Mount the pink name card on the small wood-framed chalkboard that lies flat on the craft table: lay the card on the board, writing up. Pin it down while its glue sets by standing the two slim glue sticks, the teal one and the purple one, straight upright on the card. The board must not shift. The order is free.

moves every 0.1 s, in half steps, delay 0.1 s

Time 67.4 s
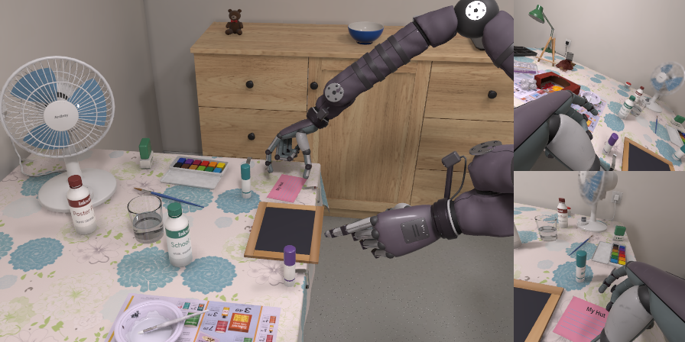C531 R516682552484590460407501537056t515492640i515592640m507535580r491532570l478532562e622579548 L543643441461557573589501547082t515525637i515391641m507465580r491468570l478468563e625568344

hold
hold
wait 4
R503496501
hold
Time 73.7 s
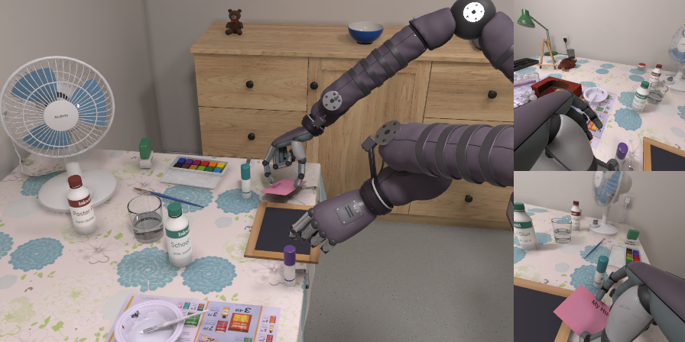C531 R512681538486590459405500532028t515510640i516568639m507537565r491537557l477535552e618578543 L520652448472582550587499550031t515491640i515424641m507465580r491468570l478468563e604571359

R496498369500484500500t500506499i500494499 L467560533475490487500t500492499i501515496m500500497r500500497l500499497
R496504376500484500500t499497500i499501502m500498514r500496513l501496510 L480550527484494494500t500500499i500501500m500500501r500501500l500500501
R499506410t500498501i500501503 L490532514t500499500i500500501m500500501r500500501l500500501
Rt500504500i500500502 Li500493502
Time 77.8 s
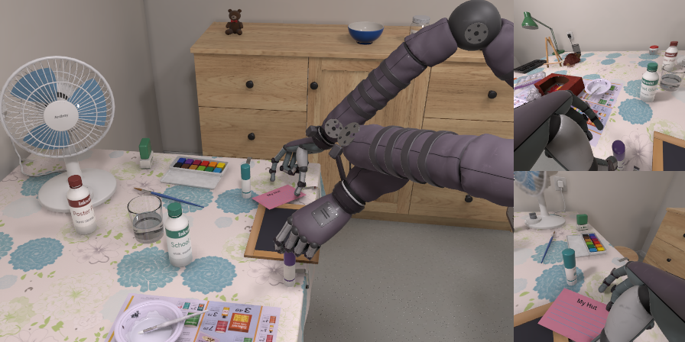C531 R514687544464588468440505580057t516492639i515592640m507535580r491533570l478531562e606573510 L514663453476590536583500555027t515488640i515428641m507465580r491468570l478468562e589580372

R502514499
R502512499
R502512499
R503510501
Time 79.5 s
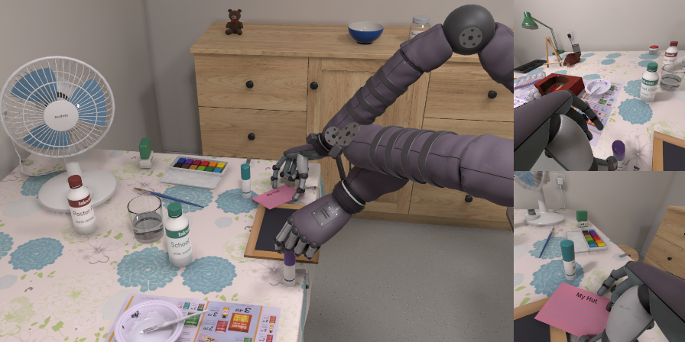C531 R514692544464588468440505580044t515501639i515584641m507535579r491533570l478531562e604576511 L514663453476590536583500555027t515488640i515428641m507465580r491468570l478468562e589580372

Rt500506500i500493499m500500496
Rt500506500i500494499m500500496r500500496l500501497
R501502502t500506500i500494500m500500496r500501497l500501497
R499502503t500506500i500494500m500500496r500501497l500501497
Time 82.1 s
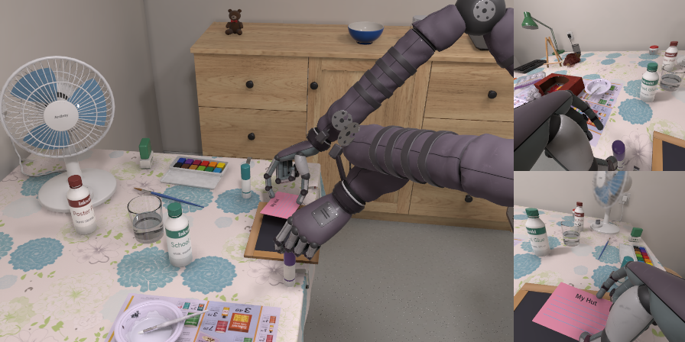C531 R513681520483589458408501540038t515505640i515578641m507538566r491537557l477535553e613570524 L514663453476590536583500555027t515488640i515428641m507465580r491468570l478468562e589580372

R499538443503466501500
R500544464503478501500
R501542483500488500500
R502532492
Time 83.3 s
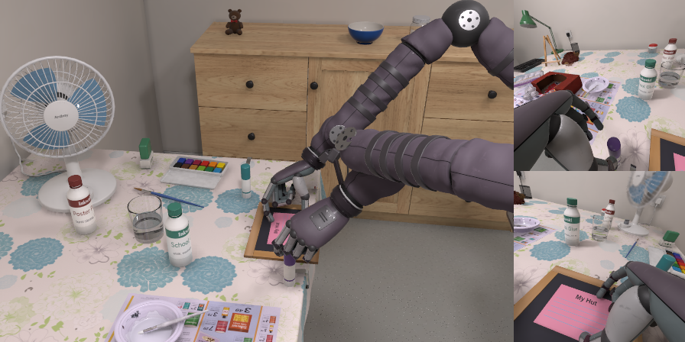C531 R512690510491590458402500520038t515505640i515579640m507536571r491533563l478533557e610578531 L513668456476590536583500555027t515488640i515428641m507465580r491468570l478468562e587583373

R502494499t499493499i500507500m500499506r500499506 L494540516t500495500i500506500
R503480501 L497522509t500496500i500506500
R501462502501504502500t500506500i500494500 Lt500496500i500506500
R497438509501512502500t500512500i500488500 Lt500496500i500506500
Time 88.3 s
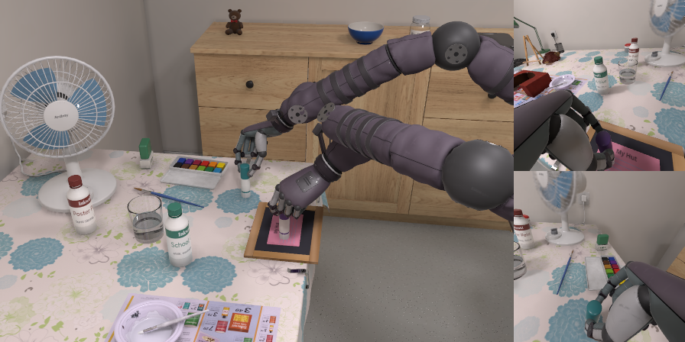C531 R488675545468589467428500570009t515524639i515559640m507536567r491535559l477535553e599584512 L510672496477590537585500553010t515478639i514443640m507462565r491463558l477465552e575596406

R502496499
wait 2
Lt500494499i501505498
Lt501500500i500501500
Lt500502500i500498500
Lt500504500i500496500
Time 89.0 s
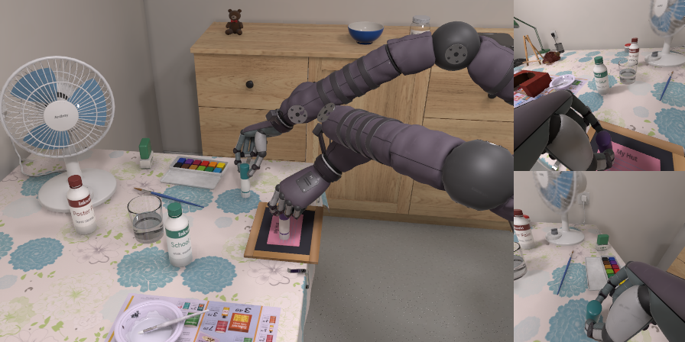C531 R487675545468589467428500570009t515524639i515559640m507538566r491537557l477535552e599584512 L510672495477590537585500553011t515478639i514442641m507462565r491463558l477465552e575596406

Lt500506500i500491500m500501504r500502503l500501503
Lt500504500m500503508r500502506l501503506
Lt500501500i500496500m500503509r500502506l501503507
Lt500499500m500501508r500501507l500501506
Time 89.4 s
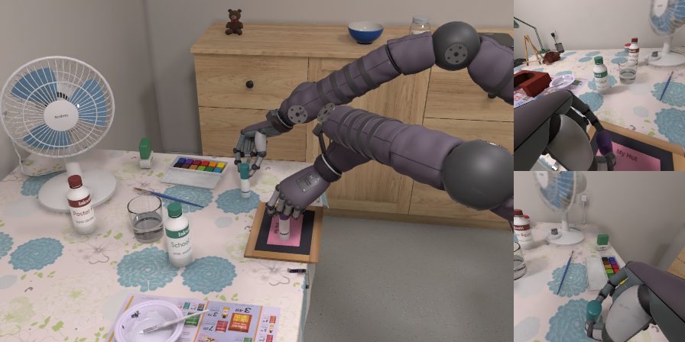C531 R487675545468589467428500570009t515524639i515559640m507538566r491537557l477535552e599584512 L510672495477590537585500553020t515484639i514434641m507464570r491465561l477466555e575596406

R503490498 L504490495t500510500i501489500m500500506r500502506l500501504
R505476497 L508474490t500512500i501487500l500501503
R514458484501502502500 L515448476m500500502r500501502
R529444467501504502500 L525422458i500497500l500500501
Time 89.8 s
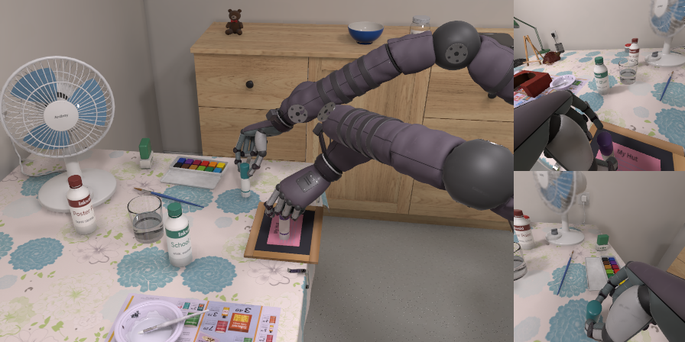C531 R488674545468589467428500570009t515524639i515559640m507538566r491537557l477535552e599584512 L511671495477590537585500553033t515492640i515424641m507465579r491467569l478469562e575595405

R547444441500506500500 L534408435
R565456420500508500500 L544410414499500498500e539434413
R578472404500510500500 L551426395e547436400
R584488398500510500500 L556446380496502498500e556440392
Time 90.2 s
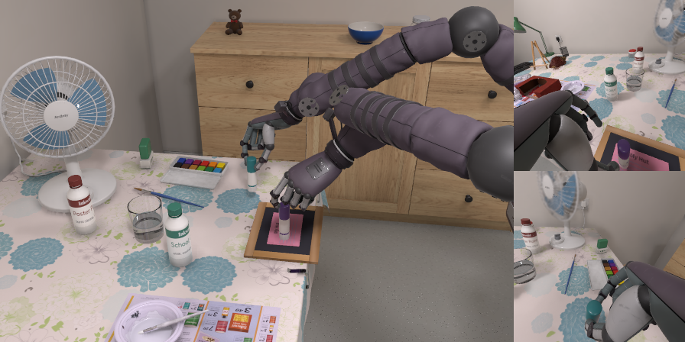C531 R494666537467589468430500572009t515524639i515559640m507538566r491537557l477535552e605574503 L515658486476590537585500553038t515495639i515421641m507465579r491468570l478469563e580585395

R585502400500510500500 L558462372e566440393
R581516404502510499500 L557472370e577442395
R567530423502508499500 L556476373498500497500e587442403
R544542447 L554478377e595442415
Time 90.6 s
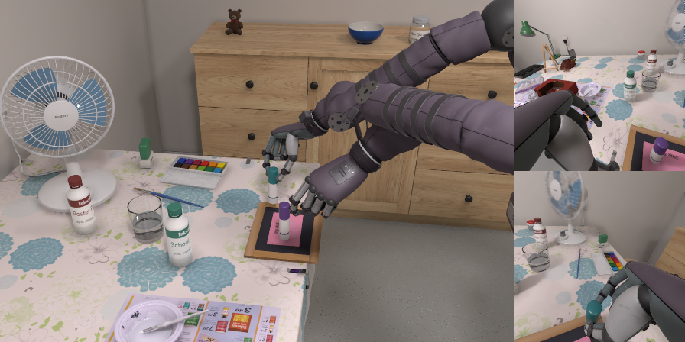C531 R507666520465589470435500576009t515524639i515559640m507538566r491537557l477535552e613566484 L525650465477590536585501552038t515495639i515421641m507465579r491468570l478469563e591575377

R524542475 L549482392496502498500e591448431
R511536491 L539486417
R505522497 L526492448
L514494474
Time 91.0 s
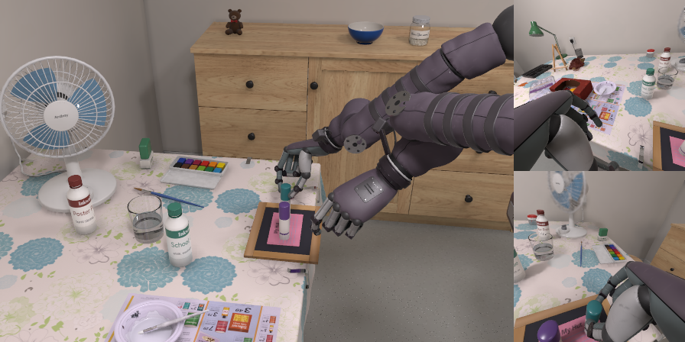C531 R513672513465589471436500577009t515524639i515559640m507538566r491537557l477535552e613567476 L533647446478591535585501552038t515495639i515421641m507465579r491468570l478469563e606565364

hold
hold
hold
hold
hold
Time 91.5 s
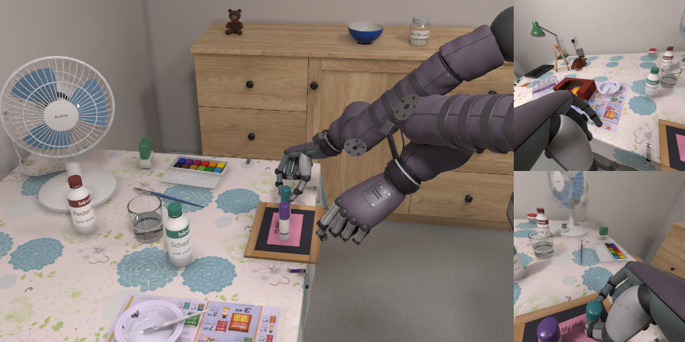C531 R513674513465589471436500577009t515524639i515559640m507538566r491537557l477535552e613568476 L534647443478591535586500552038t515495639i515421641m507465579r491468570l478469563e610563362

L501498502
L502498503
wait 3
Rt501508498i501493498
Rt500503499i500498499
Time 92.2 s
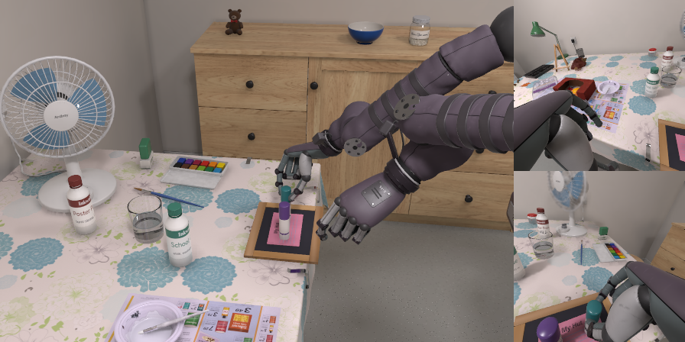C531 R513674513465589471436500577009t515524639i515559640m507538566r491537557l477535552e613568476 L534647443478591535586500552038t515495639i515421641m507465579r491468570l478469563e610564363

Rt500499500i500501500
Rt500497500i500503500
Rt500495500i500504500
R500500500t500494500i500506500m500498506r500498505l500498504
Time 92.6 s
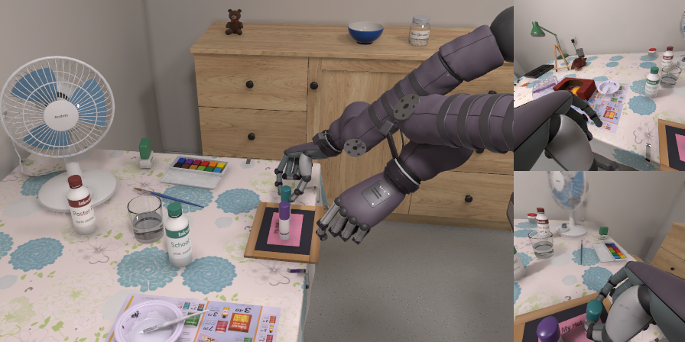C531 R513674513465589471436500577013t515522639i515562640m507538566r491537557l477535552e613568476 L534647443478591535586500552038t515495639i515421641m507465579r491468570l478469563e610564363

Rt500496500i500504500m500497509r500496508l500498505
Rt500499500m500498509r500496508l500498506
R504496502t500494500i500506500m500499507r500499506l500499506
R509484506t500487500i500513500r500499505l500499504
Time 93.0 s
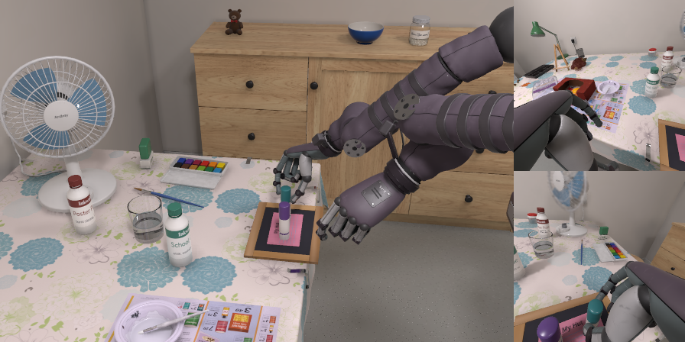C531 R513674513465589471436500577019t515517639i515567640m507535576r491532566l478533559e612568476 L534647443478591535586500552038t515495639i515421641m507465579r491468570l478469563e610564363

R515466512m500500503l500499503
R529440522
R544418531500502500500
R564408540500506500500
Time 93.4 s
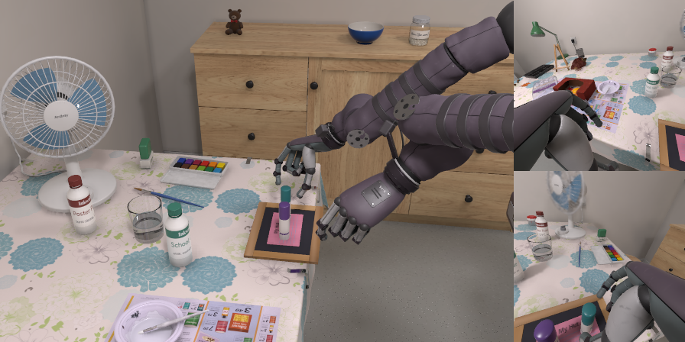C531 R516668515465589471436500577037t515505639i515579640m507535580r491532570l478531563e615565477 L534647443478591535586500552038t515495639i515421641m507465579r491468570l478469563e610563363

R582410545501512497500
R599424550502516496500
R610440552502518496500
R615456552502518496500
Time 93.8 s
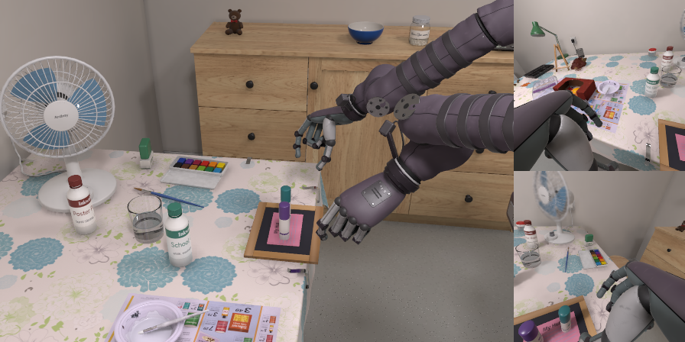C531 R529654523464590474441500581038t515504639i515579640m507535580r491532570l478531563e628555478 L534647443479591535586500552038t515495639i515421641m507465579r491468570l478469563e610564363

R610466548502516496500
R590476539502512496500
R566482529501508497500
R537490517
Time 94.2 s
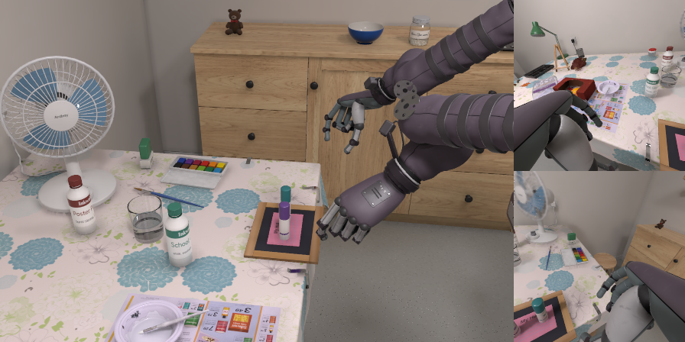C531 R546648531463591478449500586038t515504639i515579640m507535580r491532570l478531563e641549475 L534647443479591535586500552038t515495639i515421641m507465579r491468570l478469563e610564363

hold
R507498503
hold
hold
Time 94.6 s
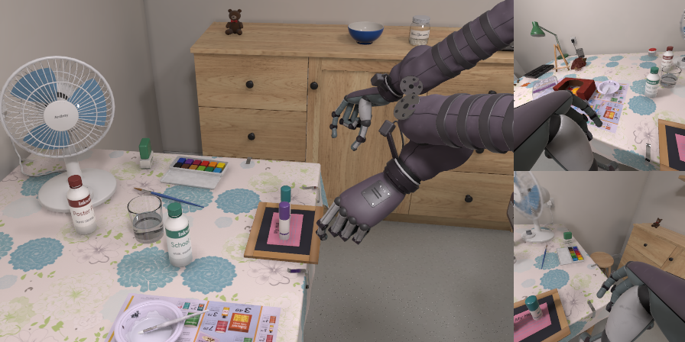C531 R549648532464591479450500586038t515504639i515579640m507535580r491532570l478531563e644547475 L534647443478591535586500552038t515495639i515421641m507465579r491468570l478469563e610564363

hold
hold
hold
R501498502
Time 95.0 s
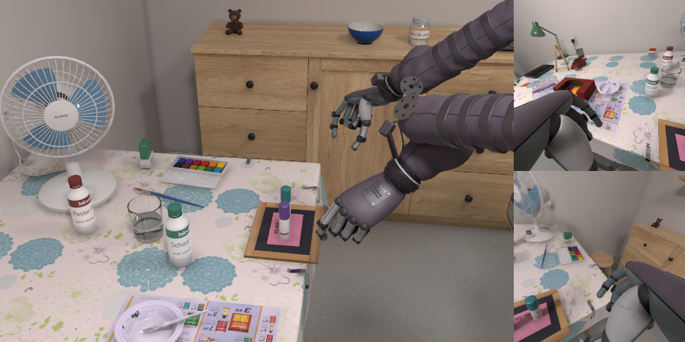C531 R549648532464591479450500586038t515504639i515579640m507535580r491532570l478531563e644547475 L534647443478591535586500552038t515495639i515421641m507465579r491468570l478469563e610564363

hold
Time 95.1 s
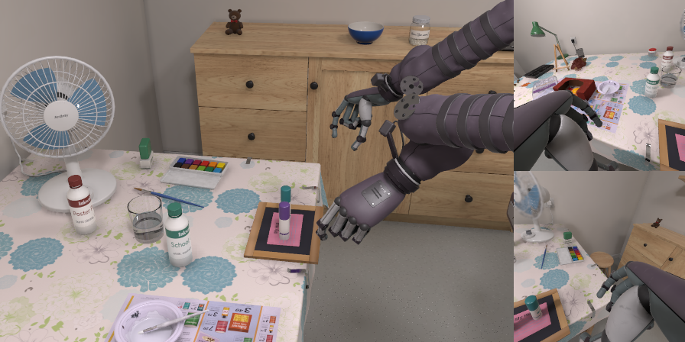C531 R549648532464591479450500586038t515504639i515579640m507535580r491532570l478531563e644547475 L534647443478591535586500552038t515495639i515421641m507465579r491468570l478469563e610564363

hold
R503500501
done
